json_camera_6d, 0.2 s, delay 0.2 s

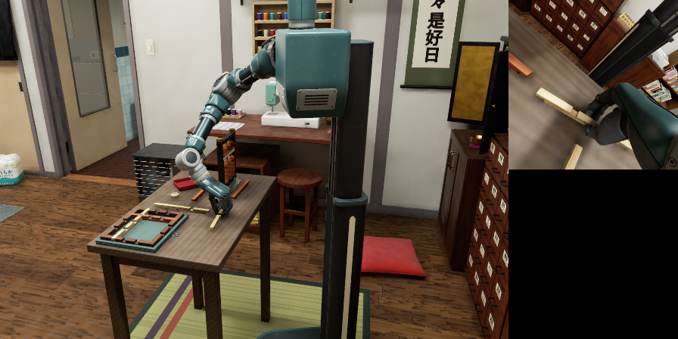R -120 149 1493, 2 94 35, 98 5 -19, 10, tips 15 33 125, 24 58 126, 7 58 126, -10 40 66, -21 39 60. Base. Camera 1440, -2 -94 -35
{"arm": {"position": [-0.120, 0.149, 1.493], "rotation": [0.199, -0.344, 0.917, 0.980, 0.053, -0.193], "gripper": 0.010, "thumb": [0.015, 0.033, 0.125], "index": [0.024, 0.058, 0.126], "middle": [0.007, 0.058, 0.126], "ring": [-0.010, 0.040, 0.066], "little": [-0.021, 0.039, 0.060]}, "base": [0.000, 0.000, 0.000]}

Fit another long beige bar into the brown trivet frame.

{"arm": {"position": [-0.121, 0.138, 1.489], "rotation": [0.199, -0.345, 0.917, 0.980, 0.053, -0.193], "gripper": 0.000, "thumb": [0.016, 0.046, 0.122], "index": [0.023, 0.052, 0.124], "middle": [0.006, 0.056, 0.124], "ring": [-0.010, 0.040, 0.063], "little": [-0.021, 0.039, 0.057]}, "base": [0.000, 0.000, 0.000]}
